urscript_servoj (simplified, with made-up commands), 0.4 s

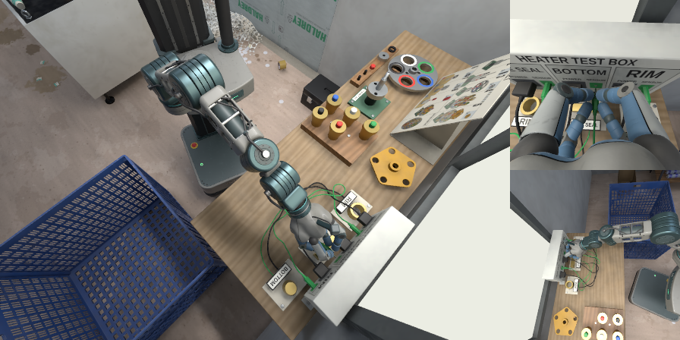R joints 44 -61 49 68 -4 15 133, 826 114 152, 69 29 -67, -16 -83 -53, 17, tips 0 -16 156, 16 0 154, 0 20 156, -19 0 156. Torso joints 567. Base. Camera 798 -79 834, -36 14 -92, 41 91 -2
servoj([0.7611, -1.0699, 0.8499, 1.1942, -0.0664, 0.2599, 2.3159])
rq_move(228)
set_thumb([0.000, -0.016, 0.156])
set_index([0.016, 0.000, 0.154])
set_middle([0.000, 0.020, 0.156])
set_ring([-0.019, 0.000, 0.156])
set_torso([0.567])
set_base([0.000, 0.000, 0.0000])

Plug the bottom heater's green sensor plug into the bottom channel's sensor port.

servoj([0.7341, -1.0404, 0.8648, 1.1635, -0.0656, 0.2778, 2.3140])
rq_move(252)
set_thumb([0.000, -0.016, 0.155])
set_index([0.015, 0.000, 0.154])
set_middle([0.000, 0.016, 0.154])
set_ring([-0.015, 0.000, 0.154])
set_base([0.000, 0.000, 0.0004])
